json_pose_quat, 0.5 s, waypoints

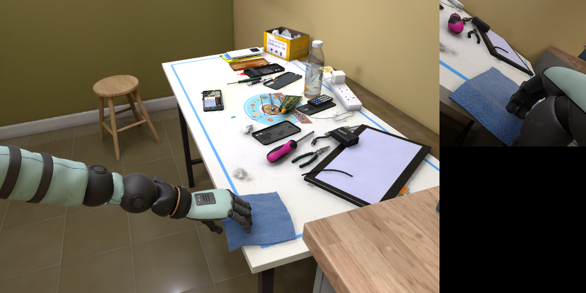R 375 33 5, 37 -2 -93, 93 -6 37, 44, tips 15 16 124, 23 74 126, 5 75 126, -13 77 122, -35 79 110. Camera 229 -483 586, 20 80 -57, 96 -29 -6
{"arm": {"position": [0.375, 0.033, 0.005], "rotation": [0.136, 0.717, 0.672, 0.128], "gripper": 0.044, "thumb": [0.015, 0.016, 0.124], "index": [0.023, 0.074, 0.126], "middle": [0.005, 0.075, 0.126], "ring": [-0.013, 0.077, 0.122], "little": [-0.035, 0.079, 0.110]}}

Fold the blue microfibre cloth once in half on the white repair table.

{"arm": {"position": [0.378, 0.038, 0.003], "rotation": [0.205, 0.712, 0.645, 0.187], "gripper": 0.026, "thumb": [0.015, 0.024, 0.124], "index": [0.021, 0.063, 0.126], "middle": [0.005, 0.065, 0.126], "ring": [-0.013, 0.067, 0.122], "little": [-0.033, 0.073, 0.110]}}
